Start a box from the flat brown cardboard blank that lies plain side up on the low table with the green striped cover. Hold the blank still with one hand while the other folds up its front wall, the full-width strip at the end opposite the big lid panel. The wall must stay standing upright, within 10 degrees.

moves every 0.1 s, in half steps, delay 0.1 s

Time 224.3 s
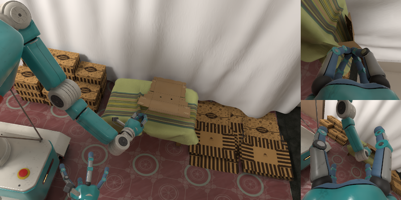C551 R464702337483515597593535511126t500427623i572500623m500572623r428500623e402700272 L511746422545526585463418544000t500508623i509500622m500494621r490500624e434694408

L500502494530536553500
L500502494531536556500
L498504496531534556500
L498506496531534556500
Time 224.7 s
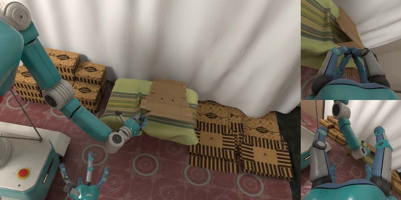C551 R464702337483515597593535511126t500427623i572500623m500572623r428500623e402700272 L512747421556529578510405529000t500508623i509500622m500494621r490500624e426699413

L500506494529534558500e477514517
L498506496529534558500
L498506496529532558500
L498504496529530558500
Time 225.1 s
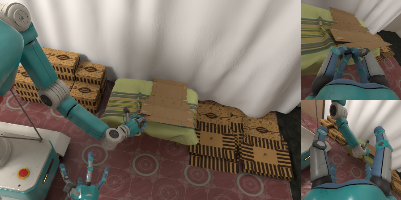C551 R464702337483515597593535511126t500427623i572500623m500572623r428500623e402700272 L512750420560538570553415500000t500508623i509500622m500494621r490500624e421702416

L500504497528530556500
L500504497523528552500e506500505
L501502498520524547500
L503500500515518534500
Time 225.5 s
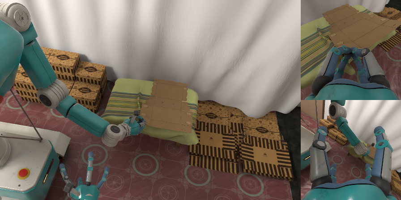C551 R464702337483515597593535511126t500427623i572500623m500572623r428500623e402700271 L512752419557550566580447472000t500508624i509500622m500494621r490500624e421703416

L501500498508512521500
L501500498500504506500
L503500500495494490500
L504506501488484471500
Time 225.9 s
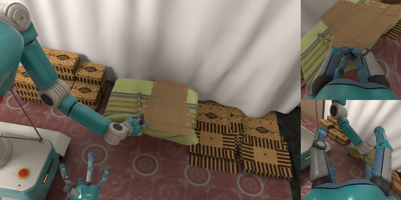C551 R464702337483515597593535511126t500427623i572500623m500572623r428500623e402700271 L512753418554555564584463461000t500508624i509500622m500494621r490500624e422702416

L503510500483478456500
L502514501483474450500
L502516501481474452500
L502514501483480459500
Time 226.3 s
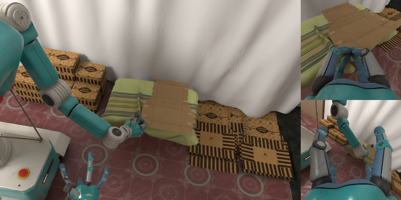C551 R464702337483515597593535511126t500427623i572500623m500572623r428500623e402700271 L513755419558546567575437479000t500508624i509500622m500494621r490500624e424701415

L500510503487486470500
L500504503493492483500
hold
hold
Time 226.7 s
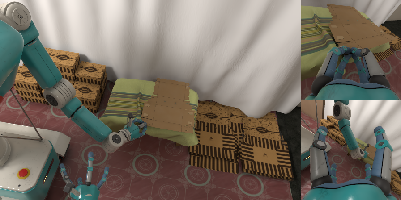C551 R464702337483515597593535511126t500427623i572500623m500572623r428500623e402700271 L513758419560538570560420493000t500508624i509500622m500494621r490500624e428699413

hold
hold
L499500504t500499499i496500498m500505497
L499502507t500499500i499500500m500501500r501500500
L500504506499498502500t500501500i501500500m500499500r499500500
